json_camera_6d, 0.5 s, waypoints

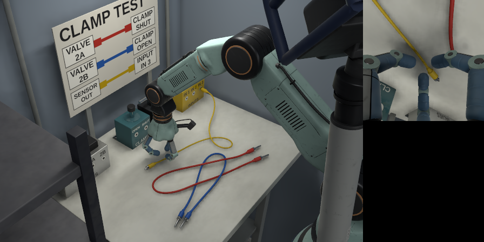R -57 109 1353, 1 79 62, -41 56 -72, 26, tips 0 -21 133, 18 11 133, -18 10 133. Base. Camera 954, 0 -79 -62
{"arm": {"position": [-0.057, 0.109, 1.353], "rotation": [0.910, 0.251, -0.330, -0.414, 0.562, -0.716], "gripper": 0.026, "thumb": [0.000, -0.021, 0.133], "index": [0.018, 0.011, 0.133], "middle": [-0.018, 0.010, 0.133]}, "base": [0.000, 0.000, 0.000]}

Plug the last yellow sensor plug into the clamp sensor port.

{"arm": {"position": [-0.089, 0.135, 1.362], "rotation": [0.910, 0.252, -0.330, -0.415, 0.562, -0.716], "gripper": 0.034, "thumb": [0.000, -0.025, 0.133], "index": [0.021, 0.013, 0.133], "middle": [-0.022, 0.012, 0.133]}, "base": [0.000, 0.000, 0.000]}
